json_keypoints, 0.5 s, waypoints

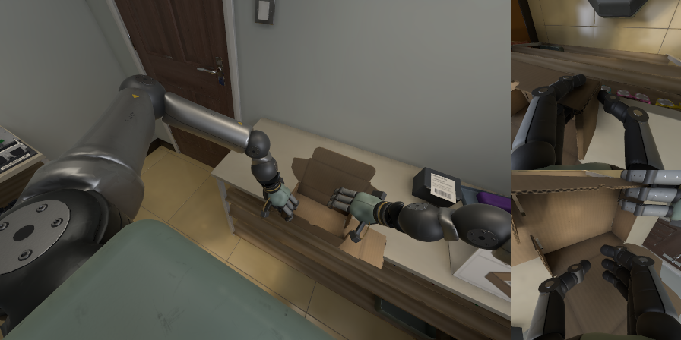R 516 -45 919, 37 56 -74, -13 82 55, 16, tips 0 -17 145, 23 16 147, 0 16 147, -23 17 146. L 451 111 826, 8 -33 -94, 2 94 -33, 4, tips 0 10 144, 23 -23 147, 0 -11 145, -23 -22 143. Base. Head 30 50. Camera 121 39 1448, 55 32 -77, 50 -87 0
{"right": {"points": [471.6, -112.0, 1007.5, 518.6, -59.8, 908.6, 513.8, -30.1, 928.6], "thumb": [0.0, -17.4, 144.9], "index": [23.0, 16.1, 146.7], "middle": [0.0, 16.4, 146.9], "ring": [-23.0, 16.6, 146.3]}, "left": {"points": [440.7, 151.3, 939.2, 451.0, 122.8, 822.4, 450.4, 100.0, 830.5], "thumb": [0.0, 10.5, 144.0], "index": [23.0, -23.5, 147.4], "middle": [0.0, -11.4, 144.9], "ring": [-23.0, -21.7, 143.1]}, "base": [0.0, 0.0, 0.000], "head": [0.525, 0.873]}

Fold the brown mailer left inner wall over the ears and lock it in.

{"right": {"points": [491.6, -28.9, 982.2, 525.0, 56.1, 902.3, 522.7, 77.0, 931.8], "thumb": [0.0, -17.3, 145.0], "index": [23.0, 16.9, 146.5], "middle": [0.0, 16.4, 147.0], "ring": [-23.0, 16.4, 146.2]}, "left": {"points": [440.5, 151.5, 939.2, 450.9, 120.7, 823.2, 450.4, 101.9, 829.9], "thumb": [0.0, -8.0, 134.2], "index": [23.0, -23.7, 147.5], "middle": [0.0, 10.1, 134.2], "ring": [-23.0, -22.5, 142.8]}}
